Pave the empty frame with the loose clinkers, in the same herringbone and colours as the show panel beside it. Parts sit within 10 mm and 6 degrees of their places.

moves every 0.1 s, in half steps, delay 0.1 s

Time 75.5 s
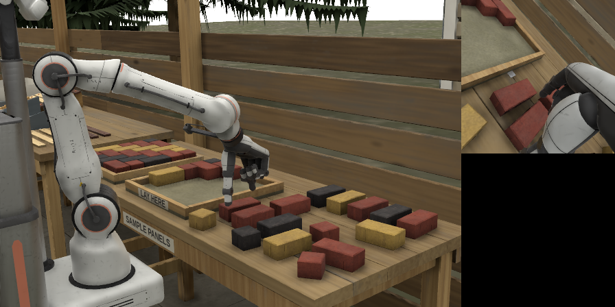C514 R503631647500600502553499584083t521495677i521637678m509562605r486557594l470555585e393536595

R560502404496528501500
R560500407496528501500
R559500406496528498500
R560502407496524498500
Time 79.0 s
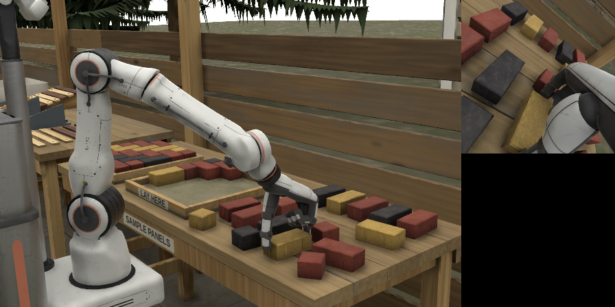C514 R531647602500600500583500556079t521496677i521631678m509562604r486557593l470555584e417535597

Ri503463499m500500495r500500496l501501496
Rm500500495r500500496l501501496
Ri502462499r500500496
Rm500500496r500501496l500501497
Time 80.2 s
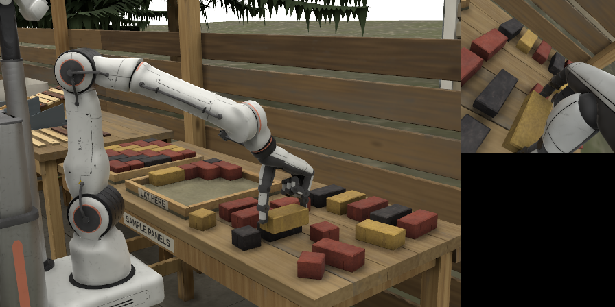C514 R528629607500600500583500556077t521499677i521632679m509563590r486559580l469559573e407535599

R445486597i503462499r499502499
R445494599
R447498598
R445498597503498500500
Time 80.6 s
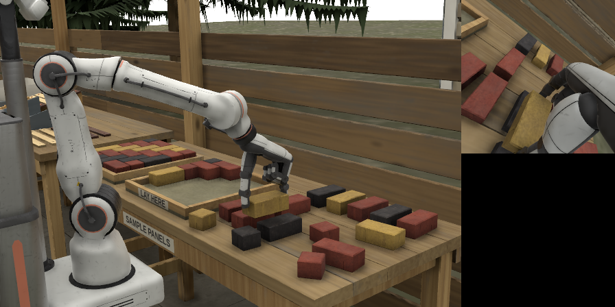C514 R517627628500600499583500556078t521499677i522632679m509564589r485561579l469559572e394536598

R445498597
R445496597
R445498597
R445498597501498502500
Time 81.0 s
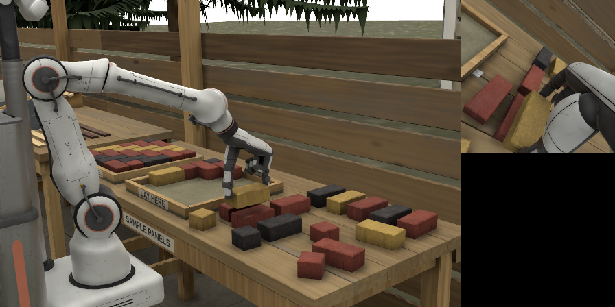C514 R506627650500600499582500557078t521499677i522632679m509564589r485561579l469559572e388537592

R448498597
R450496596
R448498597
R447498595503498500500
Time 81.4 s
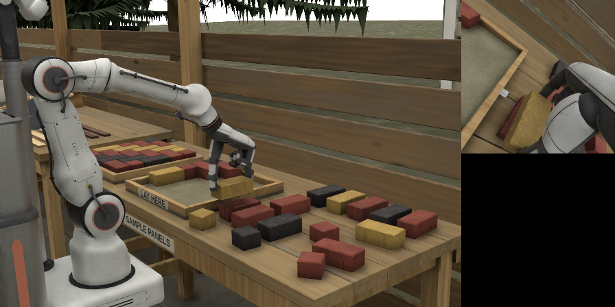C514 R495628671500600499582501557078t521499677i522632679m509564589r485561579l469559572e391537586

R445498597
R447498595
R448498597
R450496596
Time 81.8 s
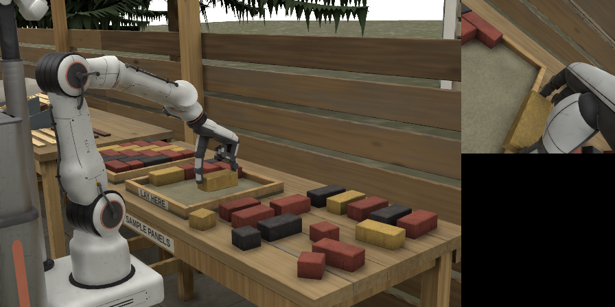C514 R483629693500600499581500558078t521499677i522632679m509564589r485561579l469559572e400536588

R449496594503498500500
R445498597
R447498598
R448498597
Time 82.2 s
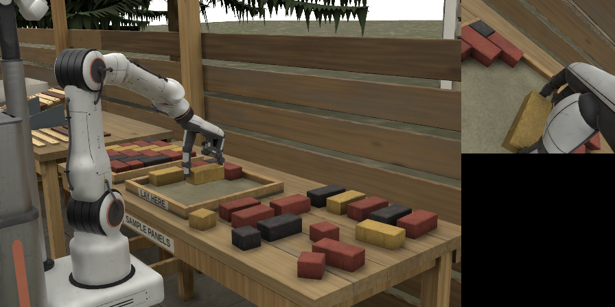C514 R472629714501600499581500559078t521499677i522632679m509564589r485561579l469559572e408535598

R448496597
R448496593503498500500
R448496593
R455498582
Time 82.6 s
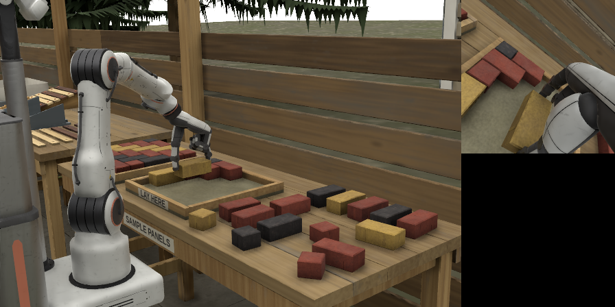C514 R460630736501600499581500559078t521499677i522632679m509564589r485561579l469559572e412536613

R462496571
R472494551
R483494529
R494494512
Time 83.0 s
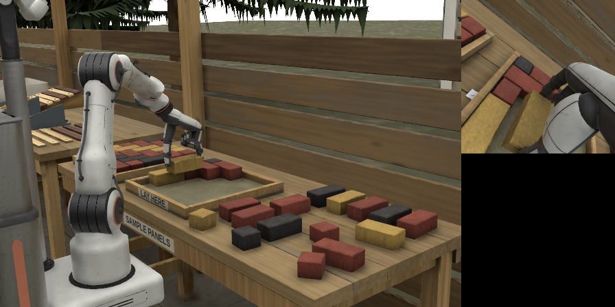C514 R453630750501600499581500559078t521499677i522632679m509564589r485561579l469559572e413539627

R498492501
hold
hold
hold
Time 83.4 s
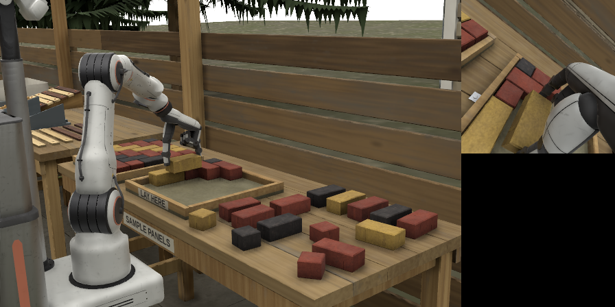C514 R452630751500600500581500559078t521499677i522632679m509564589r485561579l469559572e413540628

hold
hold
R501492494
hold
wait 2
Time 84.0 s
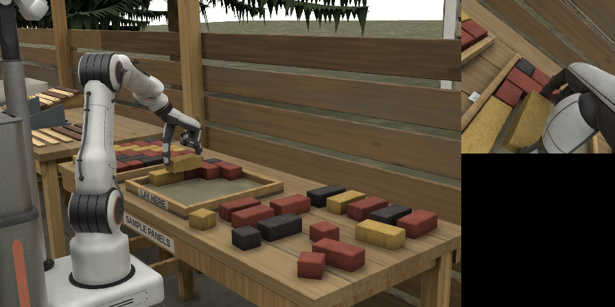C514 R452630751500600500581500559078t521499677i522632679m509564589r485561579l469559572e413539627

R498512497
R496530498t503540499i501462499
R498540497
R499538498
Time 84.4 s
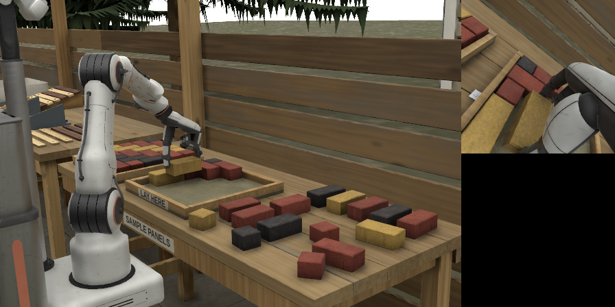C514 R452634751500600500581500559078t521499677i522632679m509564589r485561579l469559572e413540628

R497534500
R493528505
R495516503
R497512500t501530501i502471501
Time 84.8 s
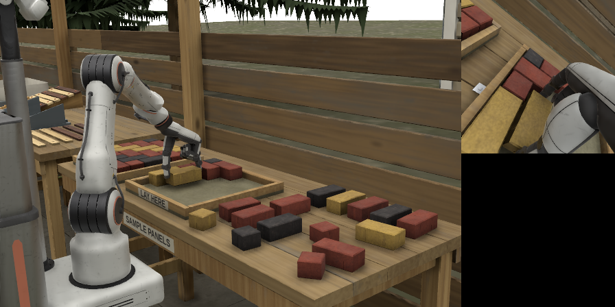C514 R451642751500600500580500559077t523499677i521632679m509564589r485561579l469559572e413541631

R499502498t500510501i501490501
Rt500499500i500501500
R498492497505500494500
R497488495511500485500
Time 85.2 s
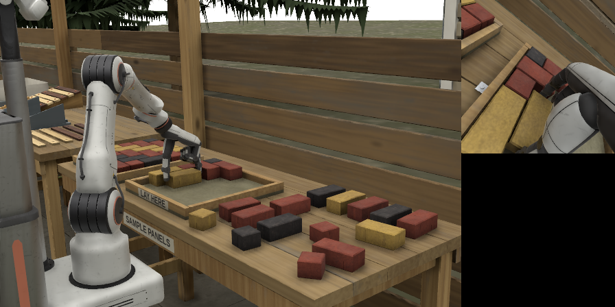C514 R451644752500600500581500559079t522498677i521633678m509564589r485561579l469559572e413541632

R497484495513500481500
R498486497515500483500
R512490506509500489500
R523496516
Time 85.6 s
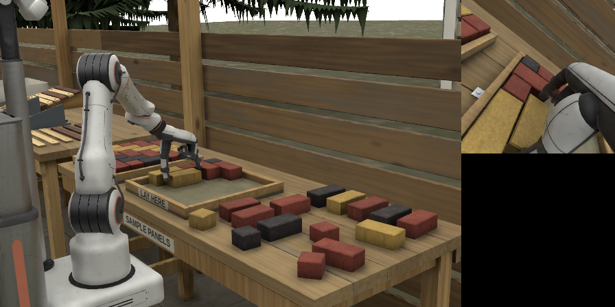C514 R451641752512599509580485559081t523496677i521633679m509564589r485561579l469559572e411540628

R528498519t500505501
R522498514t500506501r501500500l499500500
R515498507t500508501
Rt501508501
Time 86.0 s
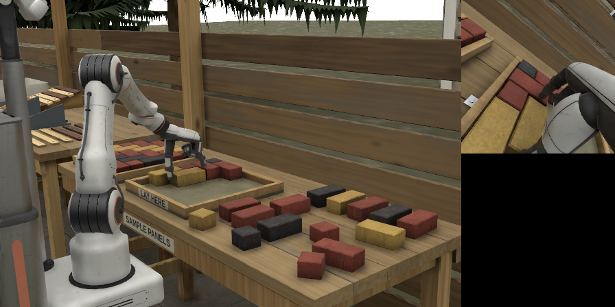C514 R455641755513599510579483559083t522494676i521633679m509564589r486561579l468559572e412541631

Rt501508501
Rt501509502r499500500l501500500
Rt501509502
Rt501509502
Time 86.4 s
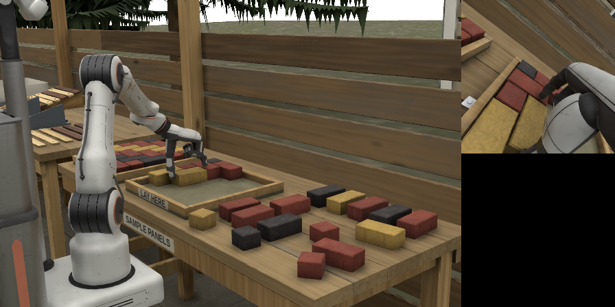C514 R456641756513599510579483559082t522495677i521633679m509564589r486561579l468559572e413541632

Rt501510501
R503498500
R502494499t501508501i500502500
R499478498500500500500
R503458493498500504500t502507502i500501500
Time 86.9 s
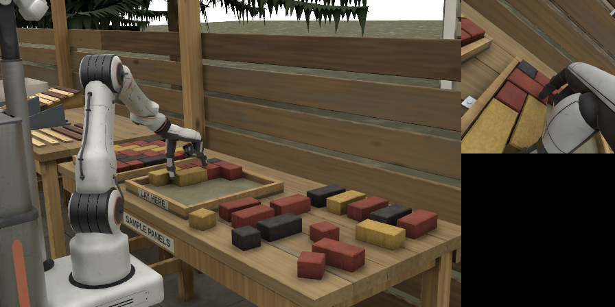C514 R456641756513599510579484559081t522497677i521634679m509564589r486561579l468559572e413541631

R523444477494500509500
R544448457489500515500t500499500i500501500m500499502r500499502l501499502
R564466438488498518500t498494499i500502500m500499508r500496505l502497504
R575486429489498515500t498494498i501499499m500498516r500496514l502496513
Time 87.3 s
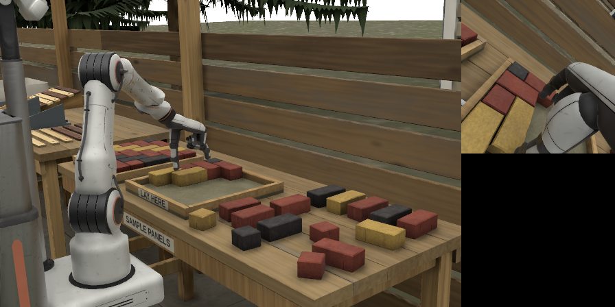C514 R460632751508600505580491559075t524503679i521635679m509564590r486561580l468559572e414539626

R580496420492498510500t498502499i501492500
R576498420t499508499i501490500
R576498420500498500500t499510500i500488500l500501502
R577498422499498498500t500510500i500489500
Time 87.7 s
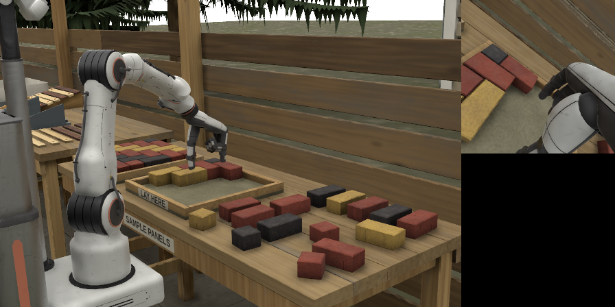C514 R476630734499600501579500561072t522502677i522629678m509562605r486557593l470555585e416537617

R579500418499498498500t500510500i500490500
R576500420t500509500i500489500
R578500419499498498500t500509500i500489500
R578500419t500509500i500495500
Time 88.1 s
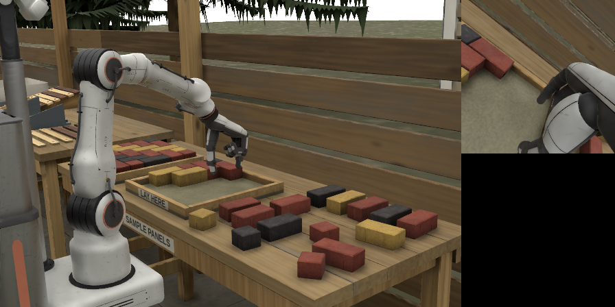C514 R493630717500600501578500562053t522515677i522615678m509562605r486557593l469556585e416536609

R579498421500498500500t500499500
R577500422t500508499i501489498m500500498r500501498l501500498
R578500419499498498500t500501500i500498500m499500500r500500501l501500500
R576500420t500505500r500500501
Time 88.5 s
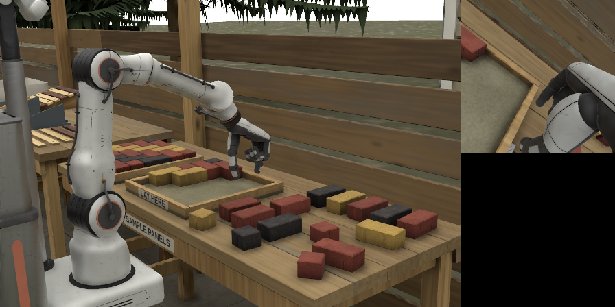C514 R510630700499600501577500563043t522520677i522608678m509562605r486557593l470556585e416535606

R576500423499498498500m500500501l500500501
R577500422499496498500
R577500422
R578500419499498498500
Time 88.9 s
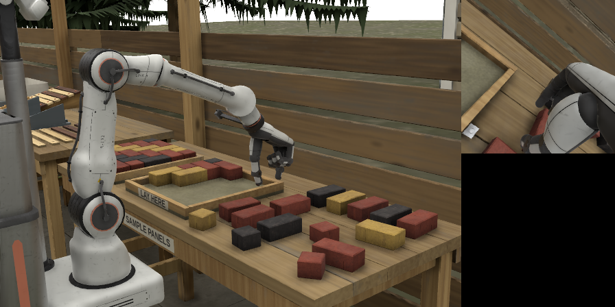C514 R527631683500600501576500565039t522525677i522607678m509562605r486557594l470556585e420536606

R578500419
R576498423499498498500
R579500421
R577500422500498500500
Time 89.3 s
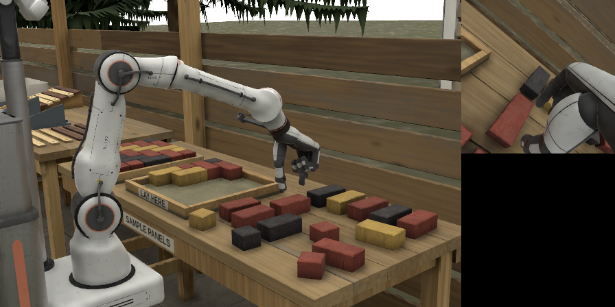C514 R544631666500600501575500566039t522525677i522608678m509562605r486557594l470556585e429537606

R576500423500498500500
R578500419499498498500
R576500423499498498500
R576498423499498498500
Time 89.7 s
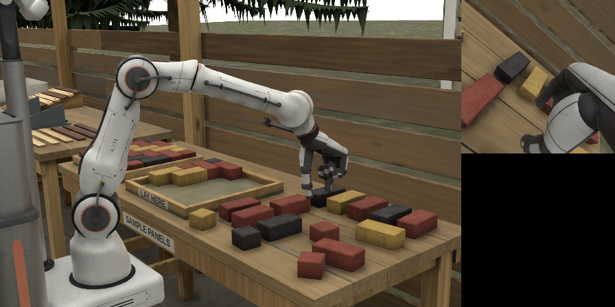C514 R561631648499600501574500568039t522525677i522608678m509562605r486557594l470556585e441541604

R576498423499498498500
R576500420
R574502421
R576504423499498498500
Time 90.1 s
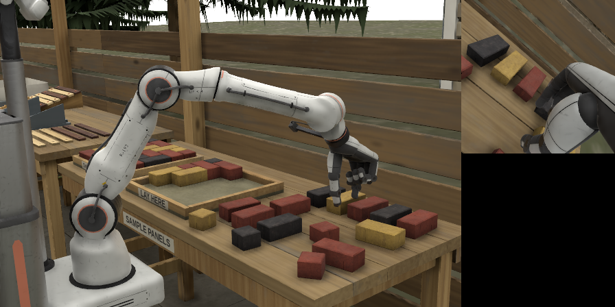C514 R577631631499600500572500569039t522525677i522608678m509562605r486557594l470556585e455548600

R565512433
R551518447
R534516464
R521510478
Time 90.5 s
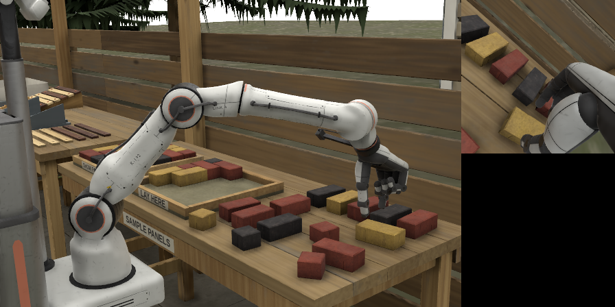C514 R591634616499600500571501570039t522525677i522608678m509562605r486557594l470556585e469559595

R509504491
hold
hold
hold
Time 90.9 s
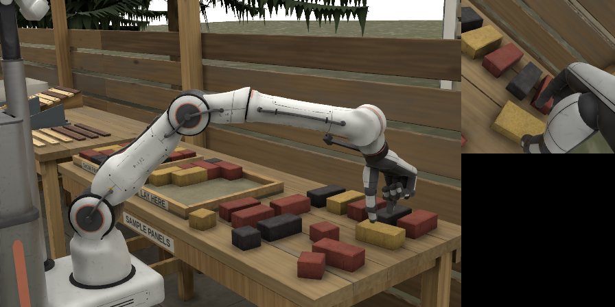C514 R595636613500600500572500570039t522525677i522608678m509562605r486557594l470556585e472561594

R497498500
hold
R496498501
R495498503
hold
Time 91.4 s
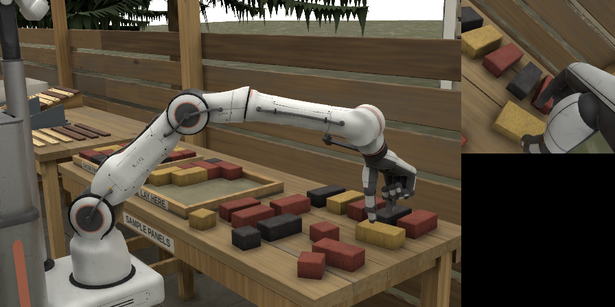C514 R594636613500600500572500570039t522525677i522608678m509562605r486557594l470556585e471561594

hold
R497500500
R497516500
R497534500
R498542501
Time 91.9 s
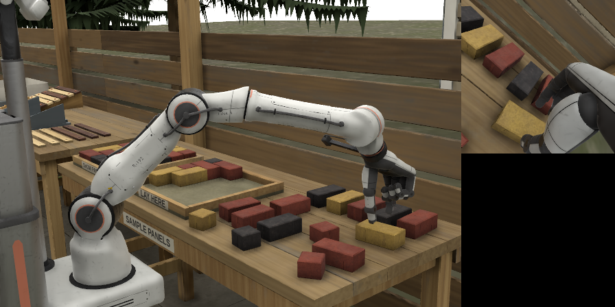C514 R594638613500600500572500570039t522525677i522608678m509562605r486557594l470556585e471561594

R497538500502500499500
R497526500
R497516500
R498506501
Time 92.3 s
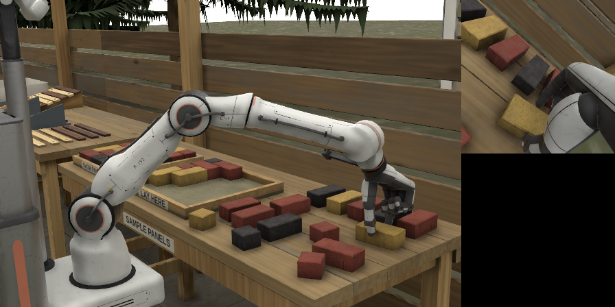C514 R594646613500600500572500570039t522525677i522608678m509562605r486557594l470556585e472562594

hold
hold
Rt500504500i500496500
Rt500510500i500491500
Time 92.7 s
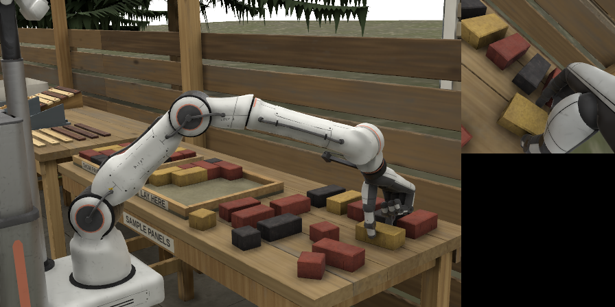C514 R594647614500600500572500570038t522525677i522608678m509562605r486557594l470556585e473562594

Rt500508500i500487500
Rt500500499i500491500
Rt500515497i501487497m500500498r500500498l500500498
Rt502530493i503474492m500499495r500500496l501500496
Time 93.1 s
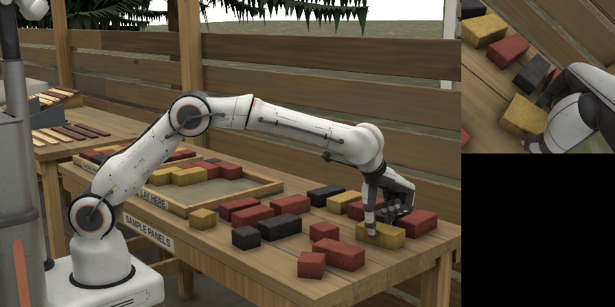C514 R594647614500600500572500570035t521526677i521602679m509562605r486557594l470556585e473562594

Rt503542489i505464488r500500496
Rm500500495r500500496l501501496
Ri505463488m500500495r500500496l501501496
Rr500501496
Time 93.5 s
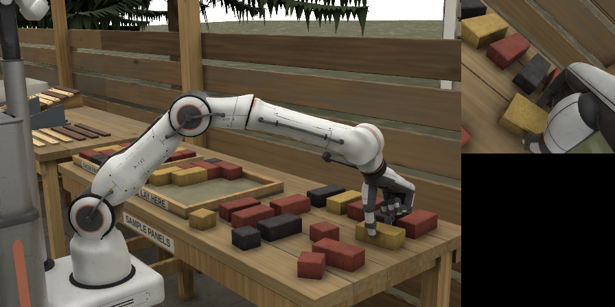C514 R594647614500600500572500570031t521528677i521601678m509561599r486557589l470556580e473562594

Rm500500496r500501496l500501497
Rt504540489m500500496r500501496l500501497
hold
Rm500501496r500501496l500501497
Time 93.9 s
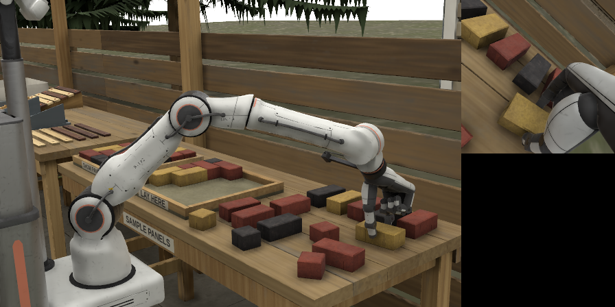C514 R594647614500600500572500570031t521528677i521601678m509561594r486558584l470558576e473562594

R499496498
hold
Rt503540489m500502498r499502498l500501498
hold
hold
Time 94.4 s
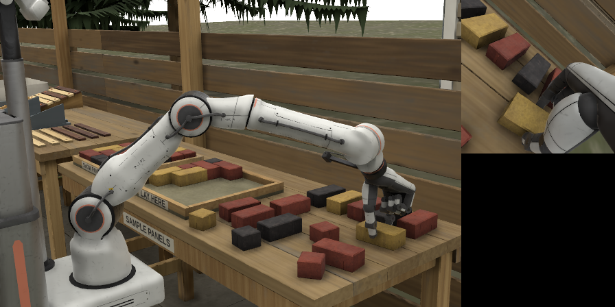C514 R594647614500600500572500570032t521529677i520601678m509563590r486559580l469559573e473562594

R497478500
R497458500
R498426501
R493404507500498500500
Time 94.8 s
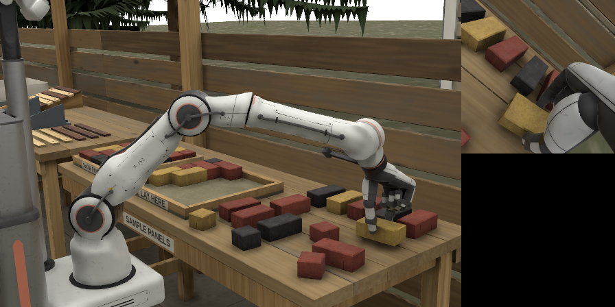C514 R594643613500600500572500570033t521528677i520601678m509564589r486560580l469559572e472562594

R472406529500490500500
R448432555500482500500
R435464575498478501500
R428484582498478501500
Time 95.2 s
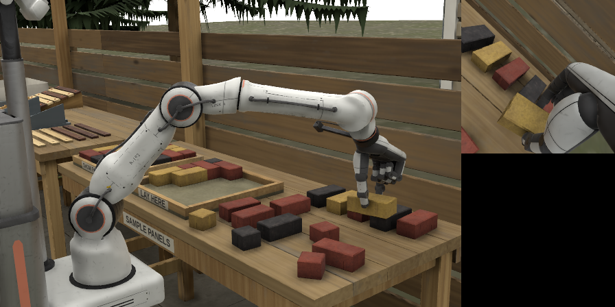C514 R587627621500600500565499576033t521528677i520601678m509564589r486560580l469559572e467557596

R425494581500478500500
R423496583501476502500
R425496581501474502500
R426498583501474502500
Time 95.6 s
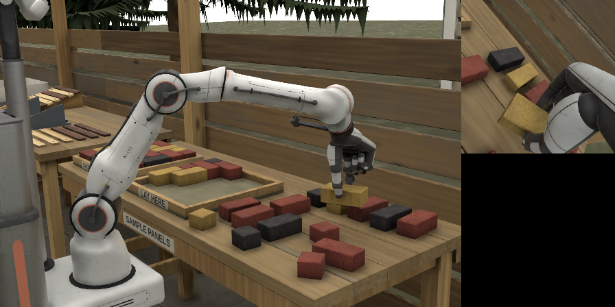C514 R572627639501600500551500586033t521528677i520601678m509564589r486560580l469559572e457549601

R425498584501472502500
R425496581501472502500
R427496580501472502500
R427496580501472502500
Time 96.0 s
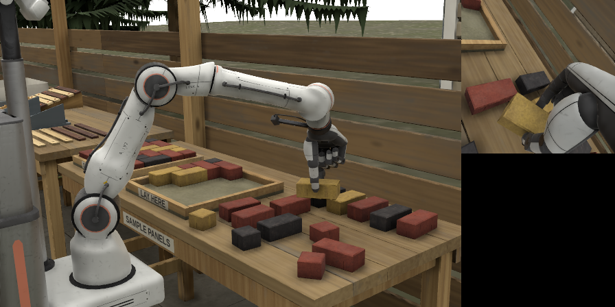C514 R557627657501600500533500594033t521528677i520601678m509564589r486560580l469559572e450545606

R426498583502472503500
R427498580502472503500t502540489r500502499
R427496580501472502500
R425496581501472502500
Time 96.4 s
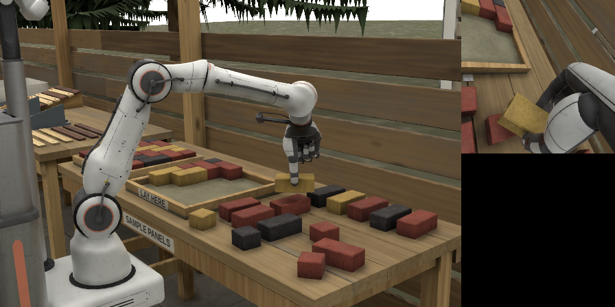C514 R541628675501600500512500599033t521528677i520601678m509564589r486561579l469559572e446544610

R427498580501472502500
R427498580501472502500
R428496579501472502500
R427496580501472502500
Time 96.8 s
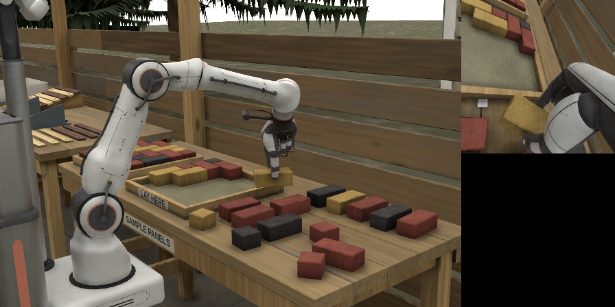C514 R526628693501600499491501600033t520528677i520601678m509564589r486561579l469559572e443543615

R428498582501474502500
R428496579503474500500
R427496580503474500500
R428496579501474502500
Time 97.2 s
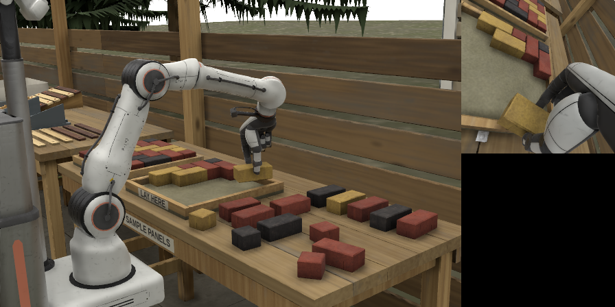C514 R511629711501600499471501596033t520528677i520601678m509564589r486561579l469559572e442544621

R427498580501474502500
R428496579503476500500
R428496579503478500500
R430496578501478502500
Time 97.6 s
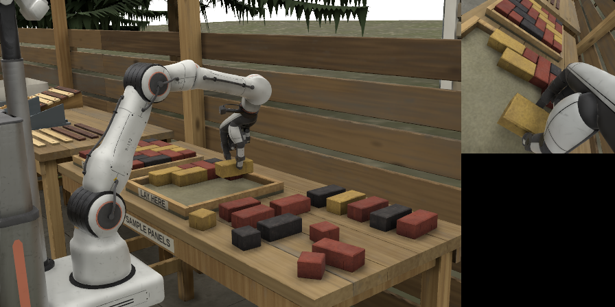C514 R495629730501600499453501588033t520528677i520601678m509564589r486561579l469559572e442547630

R436496569501482502500
R447496557504486502500
R463494541504490502500
R478494525503494500500
